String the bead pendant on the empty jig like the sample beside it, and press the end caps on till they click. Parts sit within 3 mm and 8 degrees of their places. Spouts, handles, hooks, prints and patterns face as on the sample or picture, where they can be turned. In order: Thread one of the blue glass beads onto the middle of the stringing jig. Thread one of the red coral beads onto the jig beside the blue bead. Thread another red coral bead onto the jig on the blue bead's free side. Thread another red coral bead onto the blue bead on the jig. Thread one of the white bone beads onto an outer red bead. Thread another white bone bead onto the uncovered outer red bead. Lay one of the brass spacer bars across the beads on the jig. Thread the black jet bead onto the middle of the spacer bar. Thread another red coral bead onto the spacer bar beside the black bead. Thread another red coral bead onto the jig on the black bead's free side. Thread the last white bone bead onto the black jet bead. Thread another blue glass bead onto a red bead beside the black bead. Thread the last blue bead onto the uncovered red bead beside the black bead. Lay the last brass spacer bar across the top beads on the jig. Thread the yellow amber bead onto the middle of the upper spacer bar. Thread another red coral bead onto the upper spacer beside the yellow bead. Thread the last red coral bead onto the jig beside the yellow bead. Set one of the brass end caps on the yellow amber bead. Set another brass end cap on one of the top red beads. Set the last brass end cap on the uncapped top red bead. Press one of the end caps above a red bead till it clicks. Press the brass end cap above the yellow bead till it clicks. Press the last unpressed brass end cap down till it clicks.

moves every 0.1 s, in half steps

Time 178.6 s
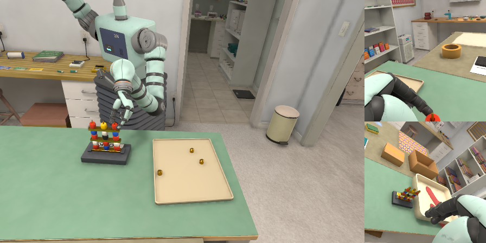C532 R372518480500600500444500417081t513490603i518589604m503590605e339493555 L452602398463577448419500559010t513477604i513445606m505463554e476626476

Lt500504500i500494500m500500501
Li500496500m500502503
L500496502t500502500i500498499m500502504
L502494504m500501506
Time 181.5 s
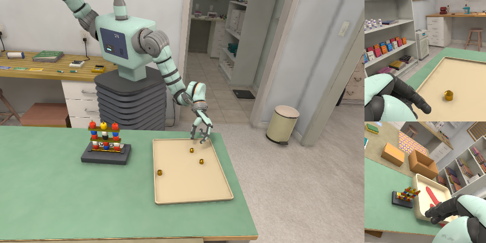C532 R372518480500600500444500417081t513490603i518589604m503590605e339493555 L523625415464576447417500556016t512480605i513441605m505464562e508630516

L484516480
L480522476
L484524480
L489522489t500497500i500503500
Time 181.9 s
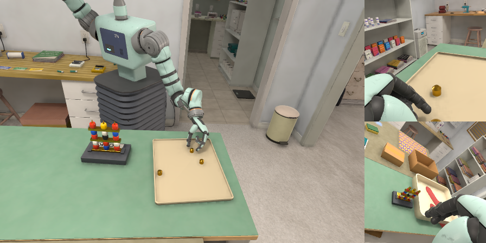C532 R372518479500600500444500417081t513490603i518589604m503590605e338493555 L519631410464577447417500556016t512480605i513441605m505464562e505631513

L494514497t500495500i500505500
Lt500495500
L500500502t500495500i500505500
Lt500496500i500505500
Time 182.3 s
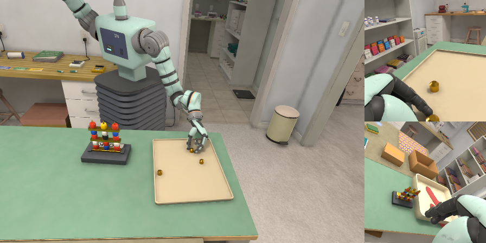C532 R372518480500600500444500417081t513490603i518589604m503590605e339493555 L519633410464576447417500556008t513475605i513446605m505464562e503632513

L500496502t500496500i500505500
Lt500495500i500505500
Lt501496499i501504499
L500494504t501495498i501505498m500500498
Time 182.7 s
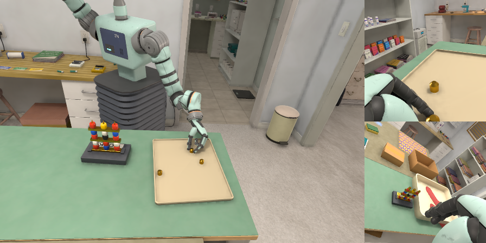C532 R372518480500600500444500417081t513490603i518589604m503590605e339493555 L519633410464577447417500556005t513474605i513448606m505464562e504632513

L500490504t500493498i501507498m500500497
L500476502t500492498i501508498
L496460502t500492498m500500497
L480444502m500500497
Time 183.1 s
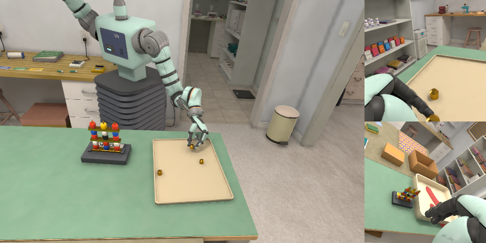C532 R372518480500600500444500417081t513490603i518589604m503590605e339493555 L518627410464577447417500556005t513473605i513449606m506463559e505631511

L462434500t500492498
L438434500m500500498
L418438498t500491498i501508498m500500498
L410444497t501491498
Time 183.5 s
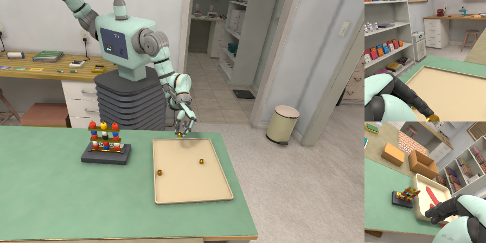C532 R372518480500600500444500417081t513490603i518589604m503590605e338493555 L503614409464576447417500556004t512473605i513449606m506463556e501631502

L406450496500502500500t501490497i501509497m500499498
L406454496
L404454496500502500500m500499498
L402458494
